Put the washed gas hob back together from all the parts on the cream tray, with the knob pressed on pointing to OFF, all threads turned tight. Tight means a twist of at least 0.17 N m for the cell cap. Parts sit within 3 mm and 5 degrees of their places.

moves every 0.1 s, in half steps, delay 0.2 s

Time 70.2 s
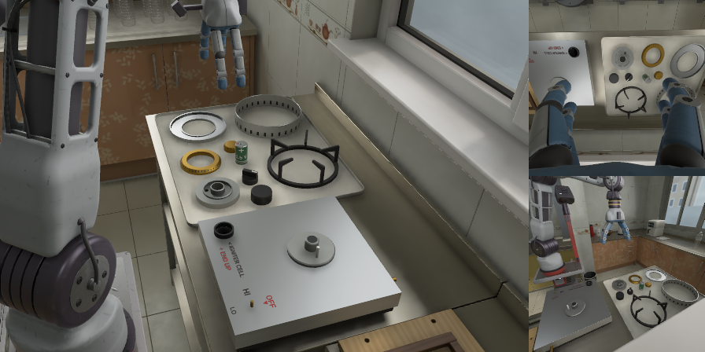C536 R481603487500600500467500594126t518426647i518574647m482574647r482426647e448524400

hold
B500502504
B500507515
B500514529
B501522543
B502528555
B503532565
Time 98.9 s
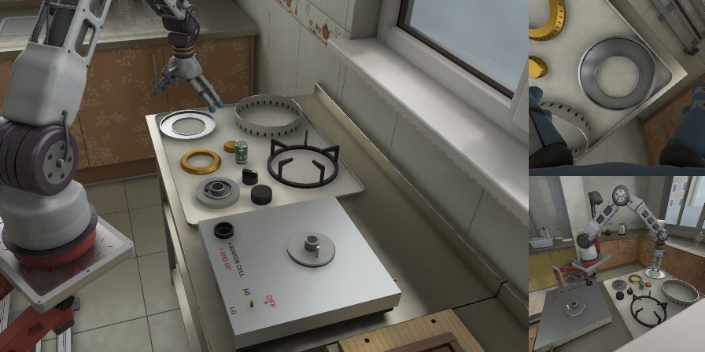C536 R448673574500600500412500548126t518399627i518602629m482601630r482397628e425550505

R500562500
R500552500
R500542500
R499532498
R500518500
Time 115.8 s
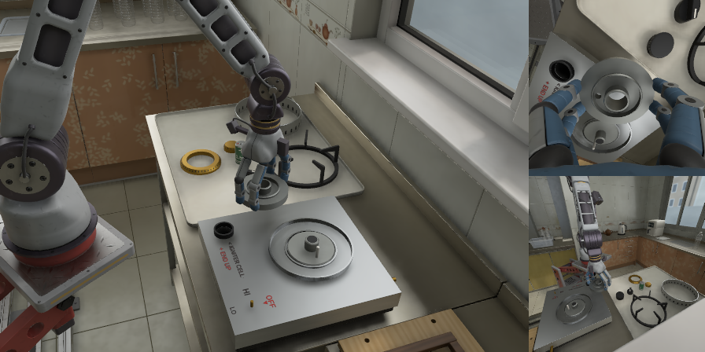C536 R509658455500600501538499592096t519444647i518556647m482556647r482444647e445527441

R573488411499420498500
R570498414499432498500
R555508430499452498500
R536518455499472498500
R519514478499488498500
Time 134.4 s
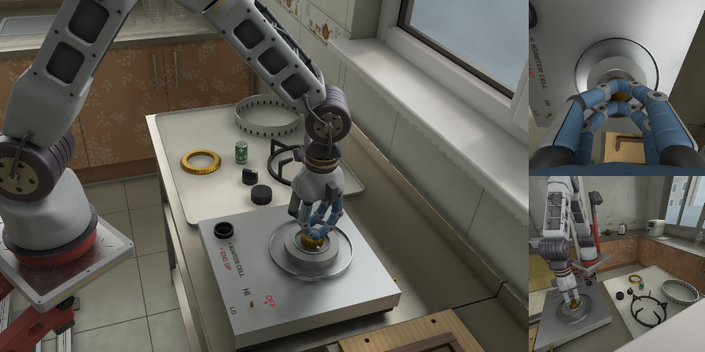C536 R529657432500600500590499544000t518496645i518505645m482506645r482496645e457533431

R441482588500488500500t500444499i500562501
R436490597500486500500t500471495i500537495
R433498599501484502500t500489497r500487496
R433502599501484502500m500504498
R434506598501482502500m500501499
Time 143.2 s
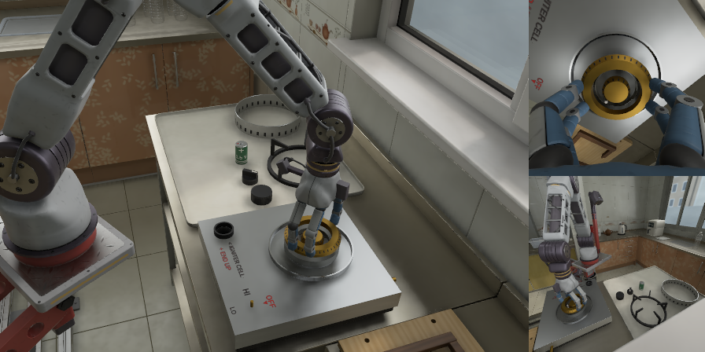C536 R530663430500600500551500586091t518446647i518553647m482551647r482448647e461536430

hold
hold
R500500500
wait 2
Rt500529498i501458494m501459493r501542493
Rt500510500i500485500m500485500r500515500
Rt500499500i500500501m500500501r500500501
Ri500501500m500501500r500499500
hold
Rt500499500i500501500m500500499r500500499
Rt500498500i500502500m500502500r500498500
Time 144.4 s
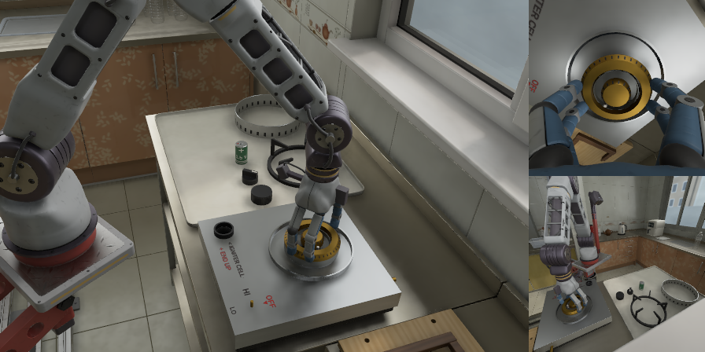C536 R530665430500600500551500586098t519443647i518556647m482554646r482445646e462537430

Rt500494500i500506500m500506500r500494500
Rt500492500i500510500m500511500r500490500
Rt500492500i500511500m500511500r500489500
hold
Ri500503500r500497500
Ri500499500
hold
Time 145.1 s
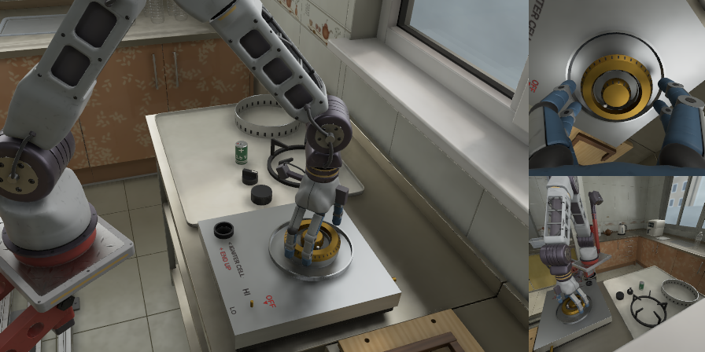C536 R530665430500600500551500586120t519433647i518568647m482567646r482433646e462537430

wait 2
R498476504t500498500i500502500m500501500r500498500
R497450512t500495500i500505500m500505500r500495500
R495444539t500492499i500509499m500508499r500492499
R494454568t500490497i500510497m500510497r500490497
R490464596t500490496i500510496m500510496r500490496
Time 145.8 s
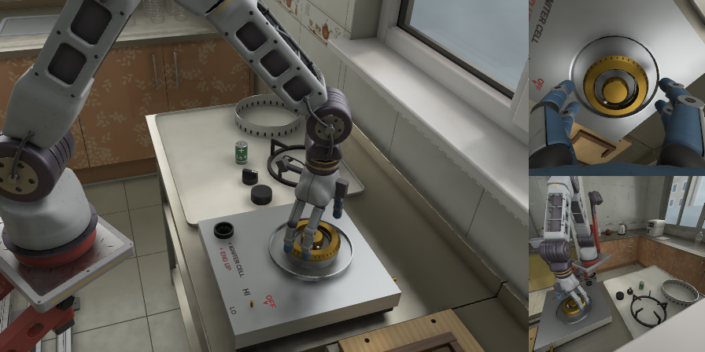C536 R530658432500600500552500586125t519429647i518570647m482571646r482429646e457533432

R485474612t500493496i500507496
R484484621
R484490621
R485496622
R485498622
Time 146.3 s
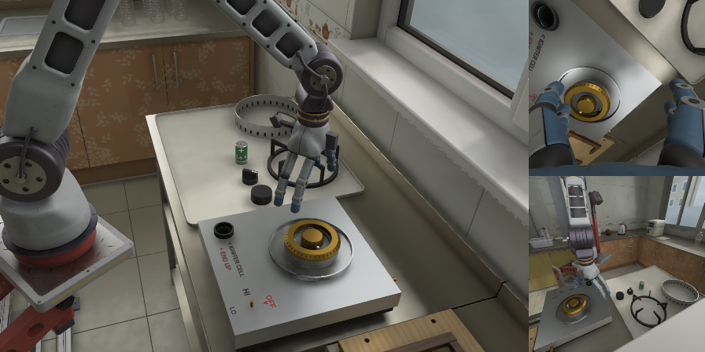C536 R526650460500600499551500586126t519418642i518582642m482582643r482419642e452531444

R485500622
R485500622
R485504622
R484506621
R484506621
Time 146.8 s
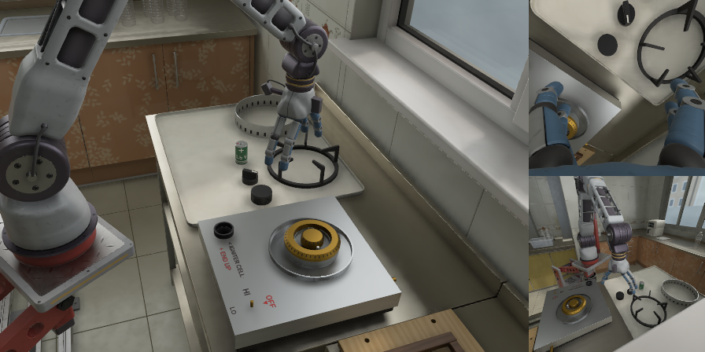C536 R521650493500600499552500586126t519418642i518582642m482582642r482418642e452535459

R485508622
R485510622
R485510622
R485510622
R485512622
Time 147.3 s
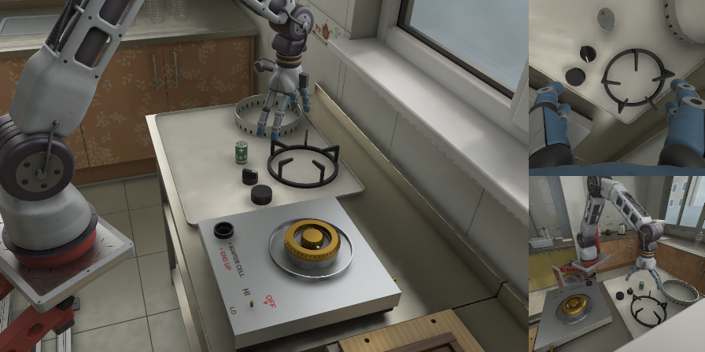C536 R516652526500600499552500586126t519418642i518582642m482582642r482418642e454543476

R484514621
R484518621
R486520619
R487520621
R487524618
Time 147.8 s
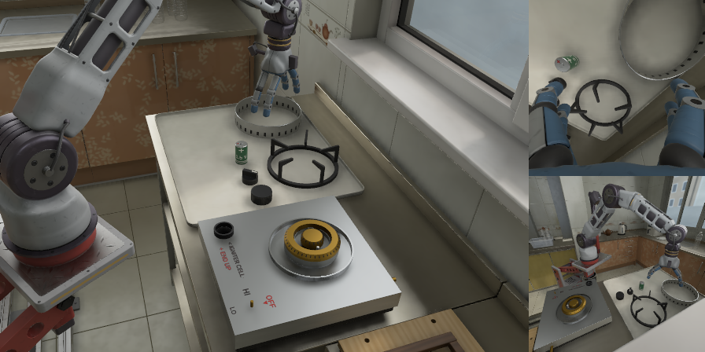C536 R511656559500600500552500586126t519418642i518582642m482582642r482418642e455558495

R485528609
R489530581
R493526553
R498516527
hold
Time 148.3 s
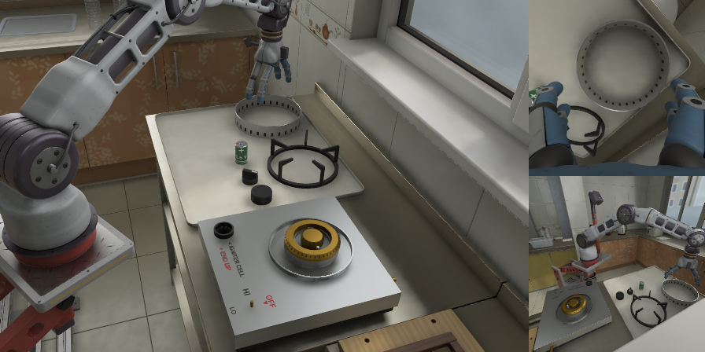C536 R507663586500600500552500586126t519418642i518582642m482582642r482418642e456579511

hold
hold
hold
hold
hold
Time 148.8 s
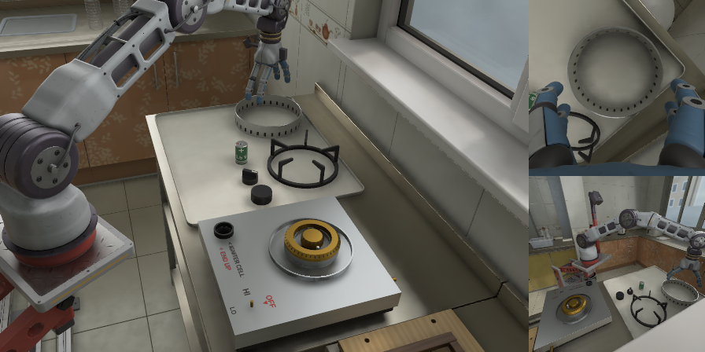C536 R507664588500600500552500586126t519418642i518582642m482582642r482418642e456580511

hold
R503498500
hold
R500500500
hold
R500504500
R502520499
R502540496
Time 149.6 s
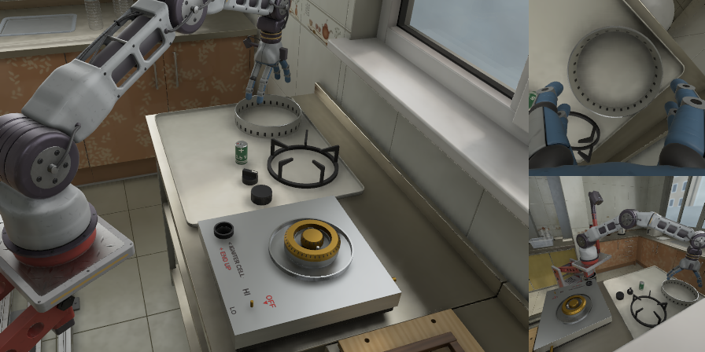C536 R507664588500600500552500586126t519418642i518582642m482582642r482418642e456580511

R501556494
R502562496
R502560496
R500550497
R500538500
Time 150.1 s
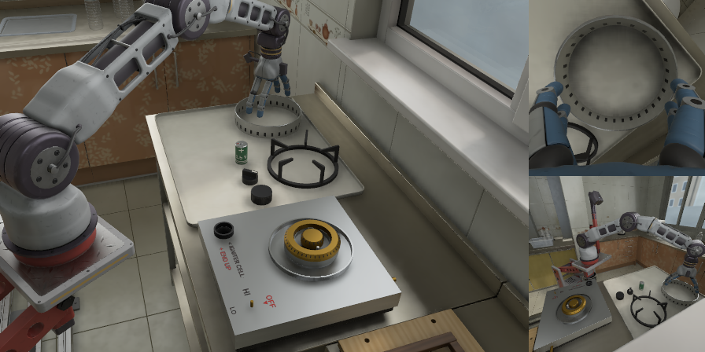C536 R508678587500600500552500586126t519418642i518582642m482582642r482418642e458585513

R500532500
R500518500
hold
hold
hold
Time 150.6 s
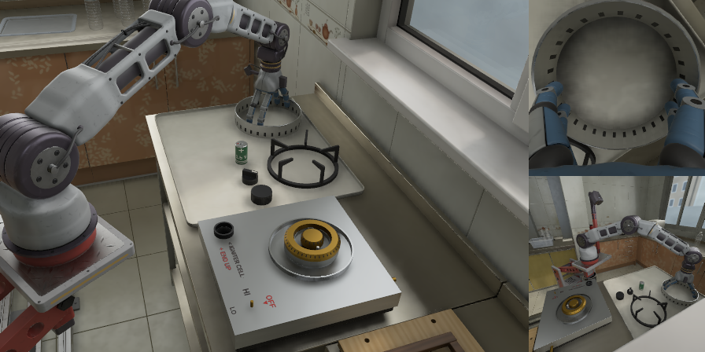C536 R508685587500600500551500586126t519418642i518582642m482582642r482418642e458588514

hold
Rt500498499i500502498m500503498r500497498
Rt500494496i500506496m500506495r500494495
Rt500491493i500509493m500509493r500491493
Rt500491493i500509493m500509493r500491493
hold
Rm500505497
Ri500505498m500506497r500495498
Rt500496497i500505497m500507496r500495497
Ri500506497m500508495r500494497
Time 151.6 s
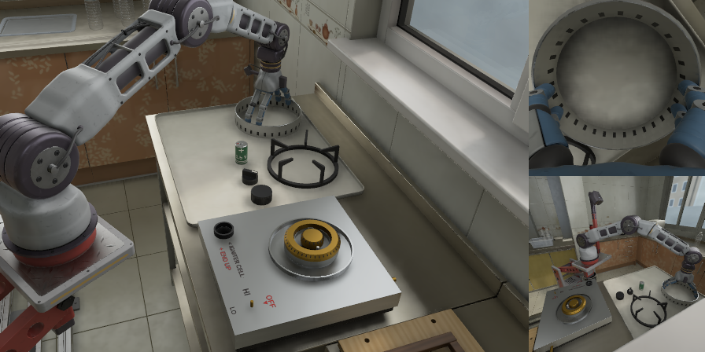C536 R508685587500600500551500586126t518410636i518589637m482589637r482411637e458588514

Rt500495497i500507496m500509494r500493496
Rt500494497r500492495
Rt500494496i500508495m500510493r500492494
Rt500493496i500509494m500511492r500491493
R500490497t500492495i500511493m500513491r500489493
R501468489t500491494i500511492m500514490r500488492
R504442469t500491493i500512491m500515489r500488491
R508426441t500490492i500513490m500516488r500487490
R511424416t500489492i500514490m500517488r500486490
R512432400t500488492i500515489m500518487r500485489
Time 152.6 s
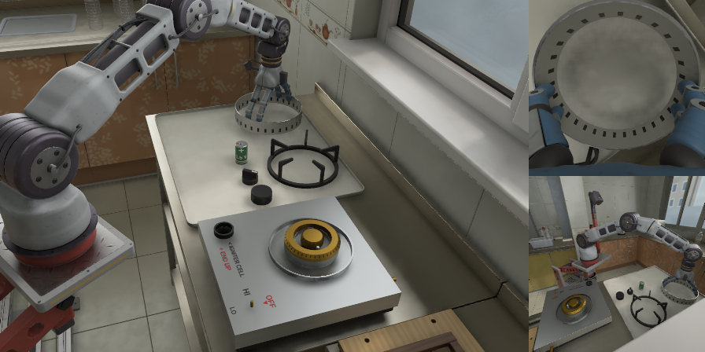C536 R509677582500600500551500586126t518410635i518589636m482589637r482411637e458577508

R513444392t500488491i500516488m500519485r500484488
R515452388t500487490i500517487m500520484
R515458385i500518487m500521484r500483487
R513464382t500486490i500519486m500522483r500482486
R514468381t500485489i500519485m500523482r500481485
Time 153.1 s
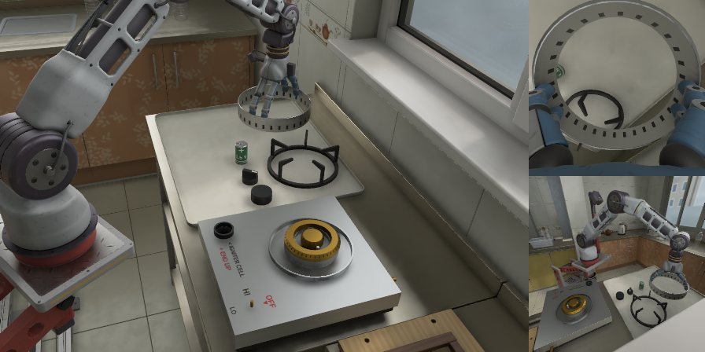C536 R513661554500600501551499586126t518410635i518589636m482589637r482410636e456553489

R514470381t500484488i500520484m500523481r500480484
R514474381t500484487i500521483m500524479r500479483
R516478379i500521482m500525475r500478482
R516480379t501483487i500522482m500526473r500477482
R516480379i500522480m500526471r500476479
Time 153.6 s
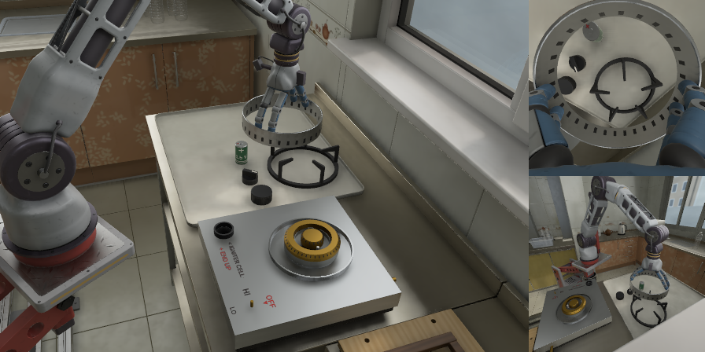C536 R517653522500600501551499586126t518411635i518590637m482588640r482411637e454540470

R516484379i500523477m500525472r500474475
R515486378i500524475m500522475r500473473
R513488379t501483488i500524474m500519477r500472471
R515490378i500523473m500516478r500473470
R516494379t502484488i500521475m500516478r500476473
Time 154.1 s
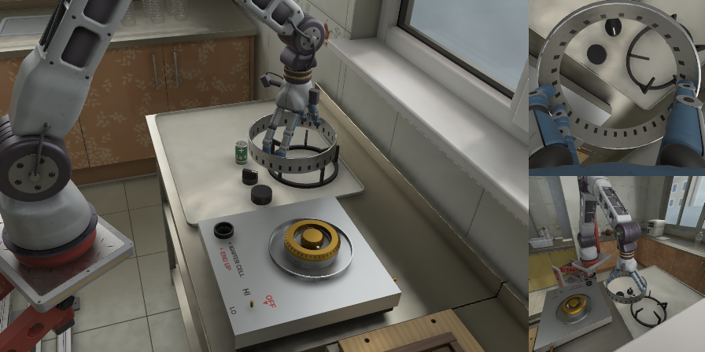C536 R522649489500600501551499586126t518411635i518589640m482589640r482413641e451533453

R516494379i500518477m500516478r500478475
R515498378i500516479m500517478r500482477
R515502378t502485489i500516478m500517478r500483478
R514508381t502486490i500516478m500517477r500484478
R514514383i500517478m500517477r500483478
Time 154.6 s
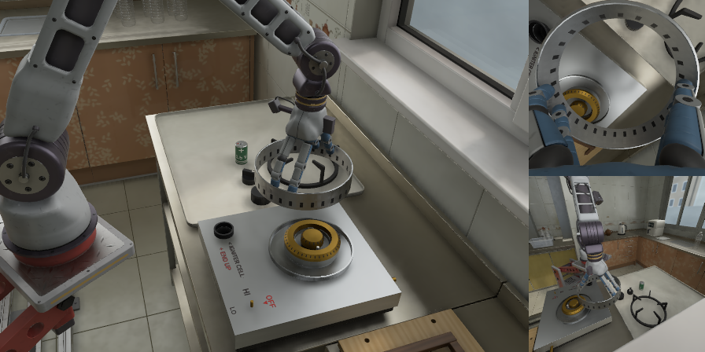C536 R527648456500600501551499586126t518410634i518588641m482588641r482412640e451530439

R513522402t502487491i500516478m500517478r500483478
R509528433i500516478m500517478r500483478
R506524465i500516478m500517478r500483478
Ri500516478m500517478r500483478
Rt502487491i500516478m500517478r500483478
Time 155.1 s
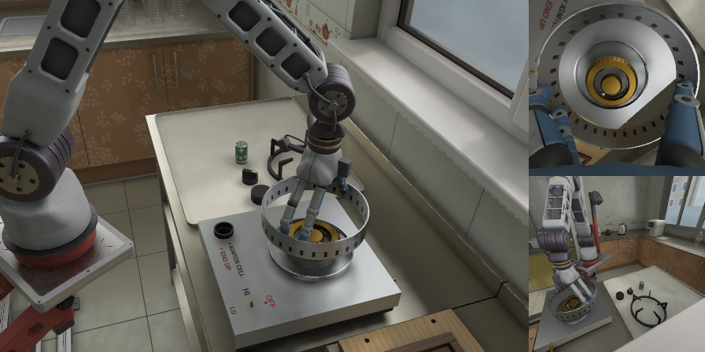C536 R531653431500600500551500586126t518410635i518589640m482588641r482412641e456533431

R498498501i500516478m500517478r500483478
Ri500516478m500517478r500483478
R500500500i500516478m500517477r500483477
Ri500516478m500517477r500483477
Rt502487490i500516478m500517477r500483477
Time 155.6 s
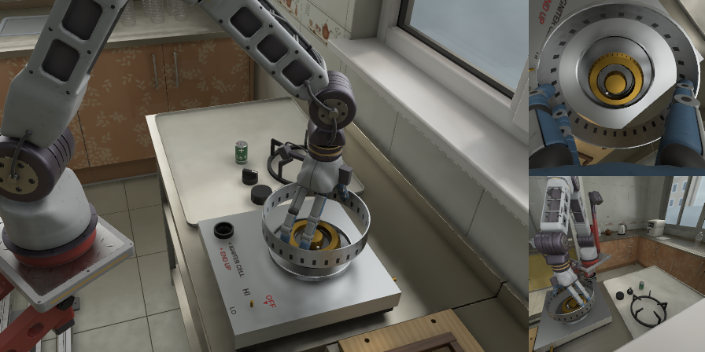C536 R531654430500600500551500586126t519410635i518589640m482588641r482412641e456533431

Rt502486490i500516478m500517477r500483477
Ri500516478m500517477r500483477
Ri500516478m500517478r500483477
Ri500516479m500517478r500483478
Ri500516478m500517477r500483477
Ri500516478m500517477r500483477
Rt501486489i500516478m500517477r500483477
Ri500516478m500517477r500483477
Rt501485489i500516478m500517477r500483477
R500508500i500516478m500517477r500483477
R499528498i500516478m500517477r500483477
R499546498i500516478m500517477r500483477
R499552498i500516478m500517477r500483477
R499546498t501486490i500516478m500517478r500483478
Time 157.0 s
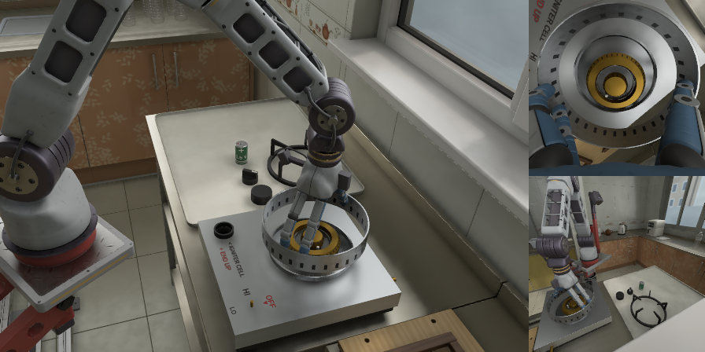C536 R531660430500600500551500586126t519410635i518589640m482588641r482412641e459535430

R500534500i500516478m500517478r500483478
R498522501i500516478m500517478r500483478
R498510501i500516478m500517477r500483477
Ri500516478m500517477r500483477
Ri500516478m500517477r500483478
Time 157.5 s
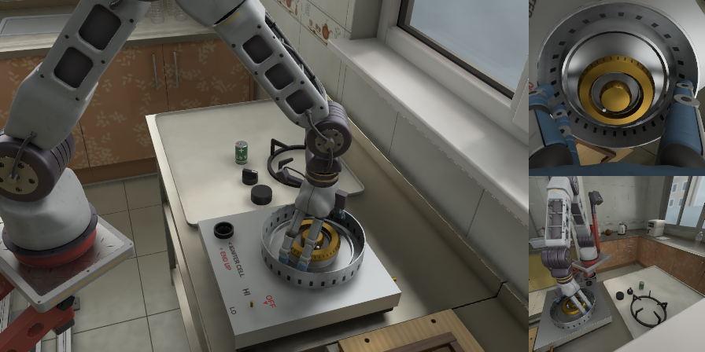C536 R530668430500600499551501586126t519410635i518588640m482588641r482412641e464538430

Ri500516478m500517478r500483478
Ri500516478m500517478r500483478
Ri500516478m500517478r500483478
Rt501487491i500516478m500517478r500483478
Rt500497499i500497498m500498497r500502498
Rt500503504i500494501m500494501r500506501
Rt500508506i500493502r500508502
Rt500504502i500490504m500491504r500510504
Rt500514505i500470510m500470510r500530510
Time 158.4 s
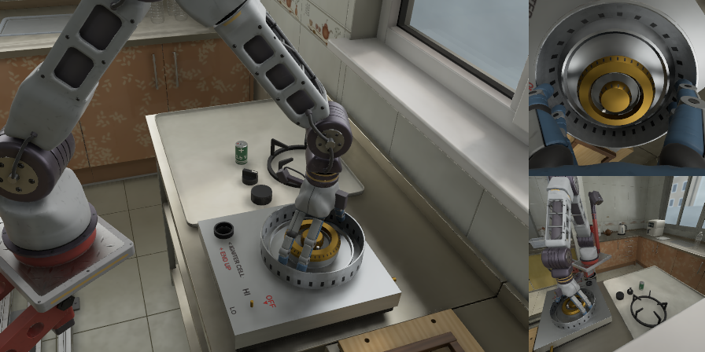C536 R530668430500600500551500586126t519410636i518584641m482584641r482415641e464538430

Rt500499500i500501500m500501500r500499500
Rt500501502i500506498m500505498r500494498
Rt500498501m500514495
Rt500505504i500503499m500504499r500496499
Rt500503501i500502499m500502499r500498499
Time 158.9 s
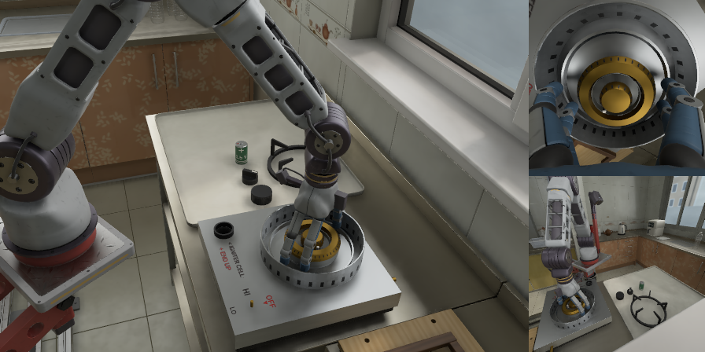C536 R530668430500600500551500586126t519416641i518578644m482577644r482422644e464538430

hold
Ri500501499
Rt500499500
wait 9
R500470500t500504502i500498501m500497502r500504502
R499442506t500507504i500495503m500494504r500507504
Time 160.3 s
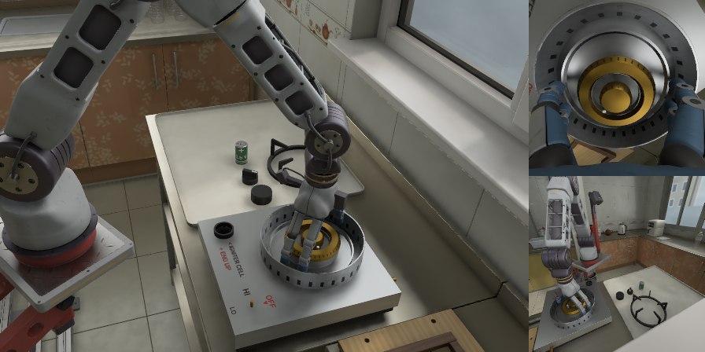C536 R530668430500600500551500586126t519419643i518580643m482580643r482419643e464538430

R497432525t500510504i500492504m500491504r500510504
R495442552t500510502i500490503m500489502r500511502
R490454586500498500500t500508501i500489502m500488501r500511501
R488470613t500504500i500490501m500489500r500511500
R486484624501496502500t500502500i500490500m500489500r500510500
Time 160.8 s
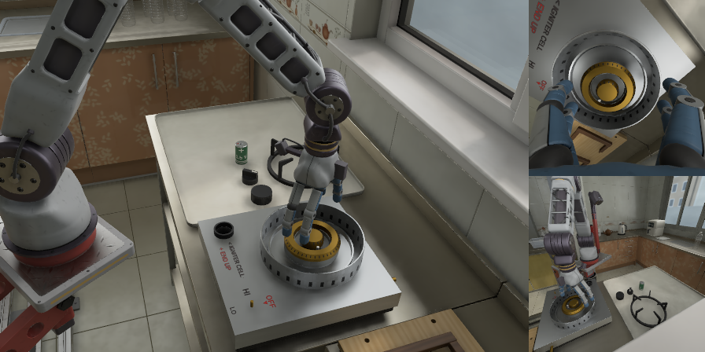C536 R529653441500600500551500586121t519432647i518569647m482568647r482433647e454532435

R485494625t500504500i500490500m500489500r500511500
R485502625500498500500t500507500i500490500m500489500r500511500
R485506625500496500500t500509500i500489500m500489500r500511500
R485510625t500509500i500489500m500489500r500511500
R486512624503496500500t500509500i500489500m500489500r500511500
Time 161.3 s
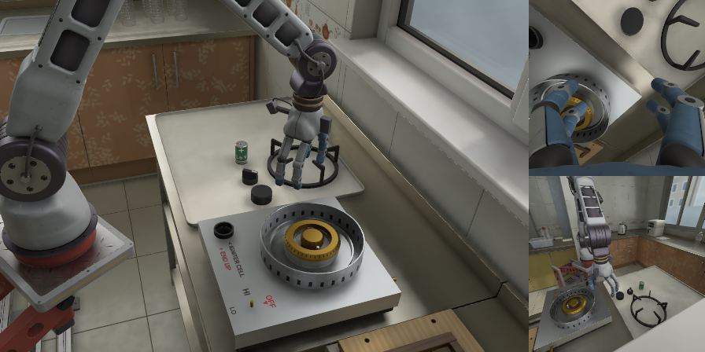C536 R524651475500600499548501587098t519440647i518554647m482551647r482449647e453533449

R486516624t500509500i500489500m500489500r500512500
R486518624502496499500t500509500i500489500m500489500r500512500
R485522625t500509500i500489500m500488500r500512500
R485526622500498500500t500509500i500488500m500488500r500512500
R487532618501498502500t500509500i500488500m500488500r500512500
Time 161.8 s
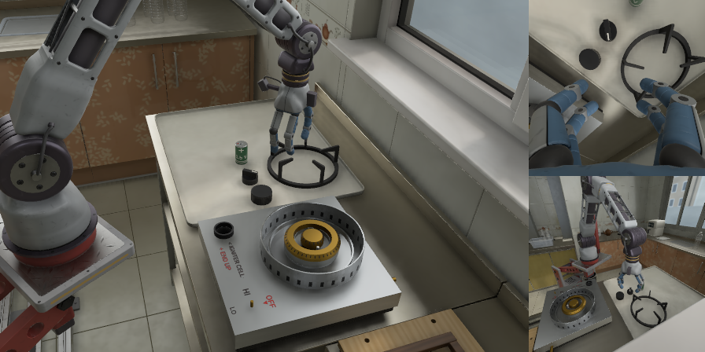C536 R520656509500600500546500589068t519454647i518538647m482535647r482465647e455539466

R487536611t500509500i500488500m500488500r500511500
R490536583502498499500t500510500i500489500m500494500r500506500
R495534552502498499500t500511500i500494500m500495500r500504500
R498520524t500511499i500496499
Rt500507499
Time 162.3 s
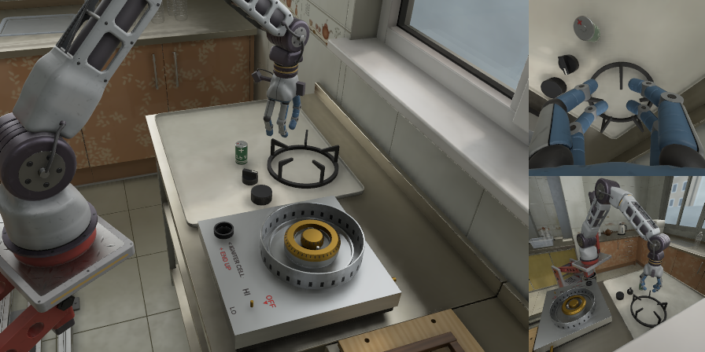C536 R516665534500600500544500590037t519469647i518522647m482522647r482478647e458549481

Rt500507500
Rt500503499i500496499m500496498r500505498
Rt500510497i500485495m500485494r500516494
Rt500502500i500500501m500501500r500499500
Rr500496502
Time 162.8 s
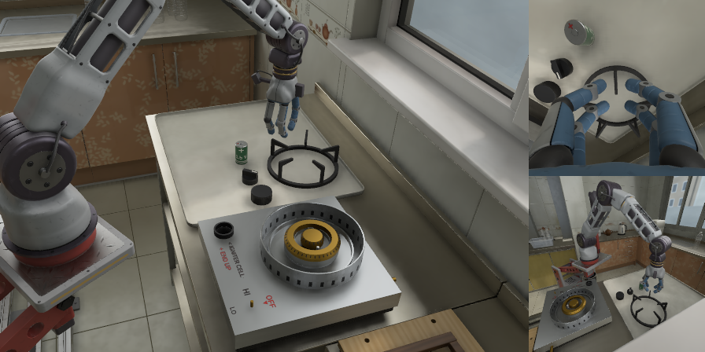C536 R516666534500600500544500590021t519480646i518516645m482516645r482484645e458550482

hold
R500504500i500504501m500504501r500496501
R500522500
R499544498
R499562498
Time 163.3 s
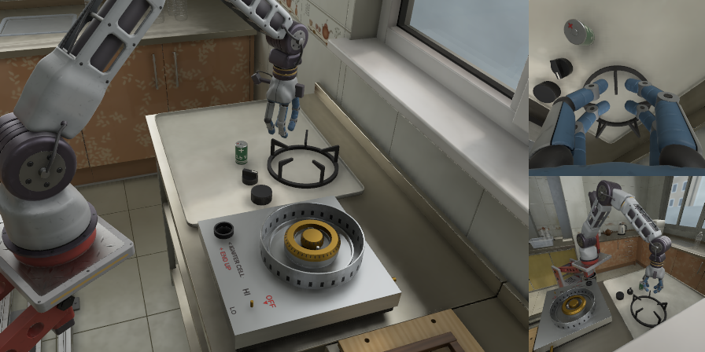C536 R516667534500600500544500590024t519480647i518520647m482520647r482480647e459550482

R500568497
R502556499
R502530499
R500498500
R499478498
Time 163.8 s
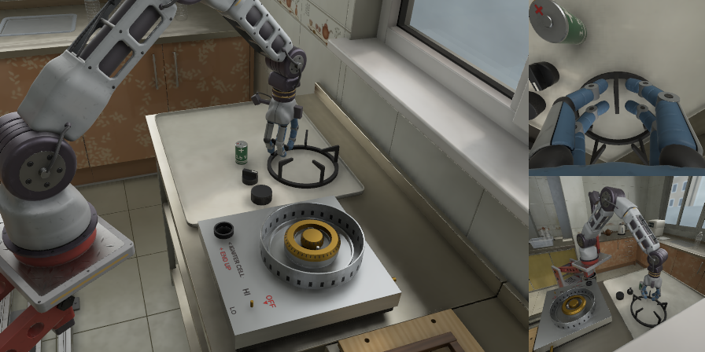C536 R516682534500600500544500590024t519480647i518520647m482520647r482480647e463557486

R500478500
hold
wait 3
Rt500504500i500496500m500497500r500503500
Rt500505500i500494500m500495500r500505500
Rt500505500
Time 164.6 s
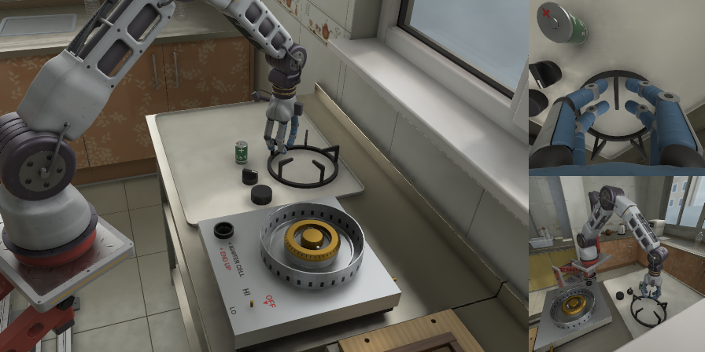C536 R516678534500600500544500590023t519481647i518520647m482520647r482480647e462555485

Rt500505500i500494500m500495500r500505500
Rt500505500i500494500m500495500r500505500
Rt500505500i500494500m500495500r500505500
Rt500505500i500494500m500495500r500505500
Rt500505500i500494500m500495500r500505500
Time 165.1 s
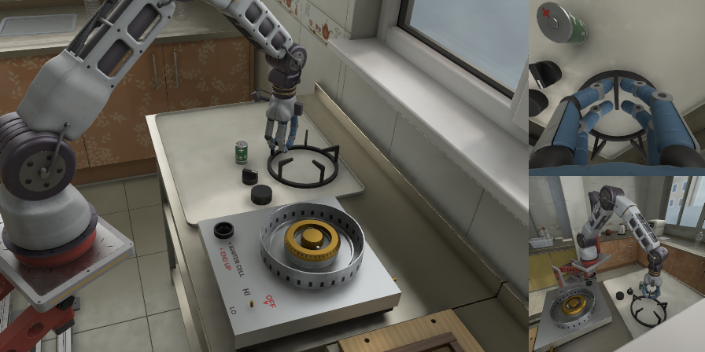C536 R516678534500600500544500590006t519489647i518511647m482512647r482488647e462555485

Rt500500499i500499499m500495500r500505500
Rt500502499i500496498m500498499r500502499
Rt500518491i500473485m500476487r500524487
Rt500533479i500455466m500458468r500542468
Rt500541467i500447448m500449450r500551450
Rt500540468m500450452r500550452
hold
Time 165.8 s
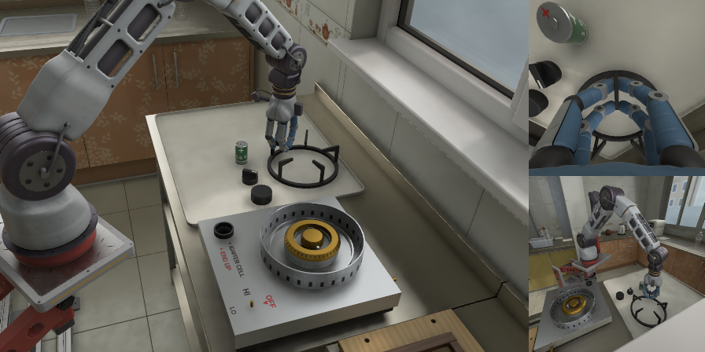C536 R516679534500600500544500590000t519493646i518507646m482508646r482493646e462555485

Ri500448449
Rt500538469
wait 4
R500496500
hold
R500496500
hold
hold
R500476500
R500450500
R499418498
